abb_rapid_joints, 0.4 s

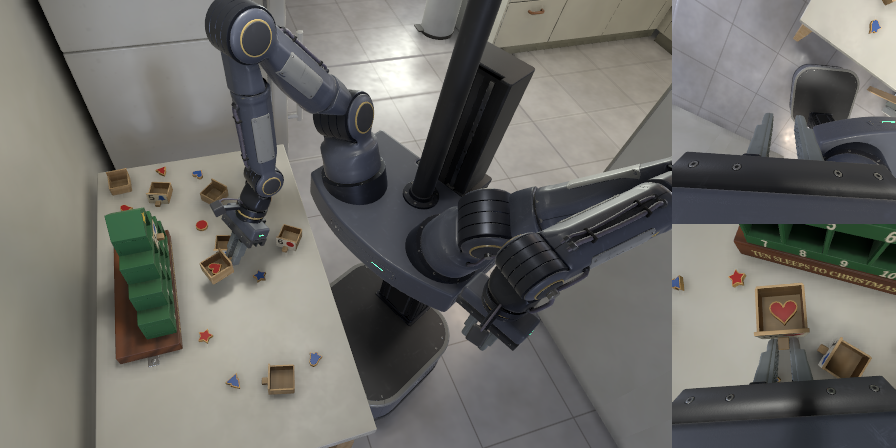R joints -11 41 -18 138 8 -28 -9, 400 -192 93, 50 4 -86, -3 -100 -7, 13. L joints -47 -31 -42 130 -41 81 18, 236 323 295, 0 0 -100, 0 -100 0, 25. Torso joints 587. Base. Camera 661 361 1012, -45 -41 -80, -73 67 7
T_ROB_R: MoveAbsJ [-11.4,40.7,-17.8,138.1,7.8,-28.5,-9.5], vmax, fine, tool0;
T_ROB_R: g_MoveTo 12.8;
T_ROB_L: MoveAbsJ [-46.5,-30.8,-42.3,129.6,-40.6,80.5,18.4], vmax, fine, tool0;
T_ROB_L: g_MoveTo 24.8;
Set_torso [587.4];
Set_base [0.0,0.0,0.0];

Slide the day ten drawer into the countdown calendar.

T_ROB_R: MoveAbsJ [-6.7,43.1,-24.7,135.7,16.1,-30.9,-5.7], vmax, fine, tool0;
T_ROB_R: g_MoveTo 7.3;
Set_base [0.1,0.0,0.0];
